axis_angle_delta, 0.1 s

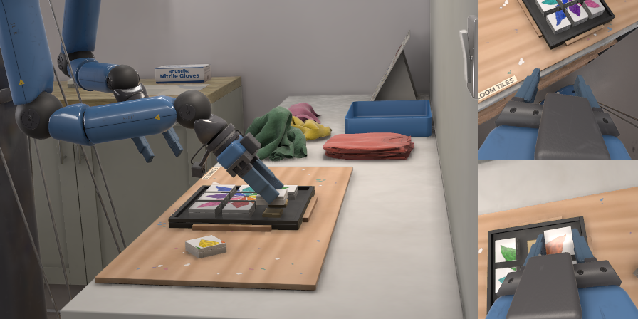R 582 -206 73, 68 2 -73, 2 -100 0, 53. L 284 34 98, 54 -43 -72, -62 -78 0, 70. Base. Camera 842 -1639 459, -21 95 -22, 98 21 -5

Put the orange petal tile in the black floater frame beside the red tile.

right position: 0.1 -0.3 0.1; rotation: 0.00 0.00 -1.00 1.5; gripper: 4.4
left position: 0.0 0.0 0.0
base: 0.0 0.0 0.0
